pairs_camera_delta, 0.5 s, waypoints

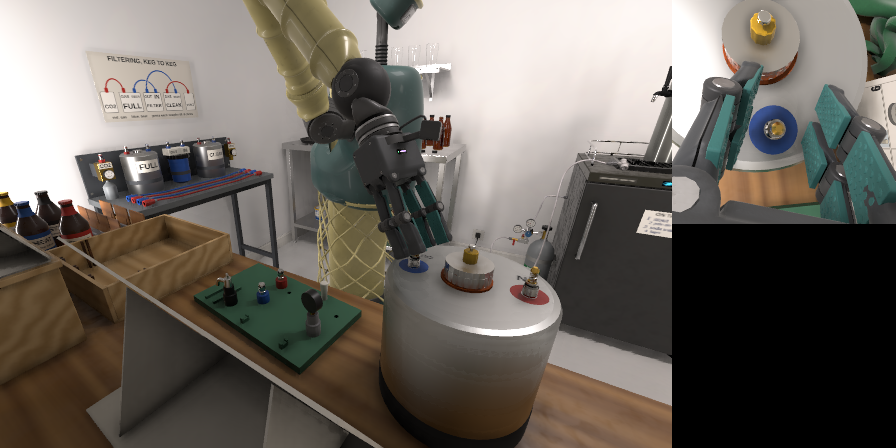R 115 20 420, 34 93 -12, -81 23 -54, 42. Camera 1219, -1 -93 -38

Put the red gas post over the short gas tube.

position x=-23 y=-34 z=+9 rotation rx=+0.4 ry=-2.2 rz=+0.2 grip=+1
